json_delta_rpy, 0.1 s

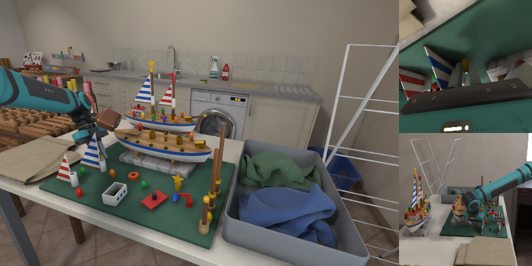R 736 248 38, -9 -49 -87, 98 -18 0, 16. Base. Camera 276 -338 443, 86 33 -40, 38 -92 5

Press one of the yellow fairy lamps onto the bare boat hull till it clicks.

{"arm": {"position": {"x": 3.4, "y": -2.8, "z": 19.4}, "rotation": {"roll": 0.0, "pitch": 0.1, "yaw": 0.5}, "grip": 0.00}}
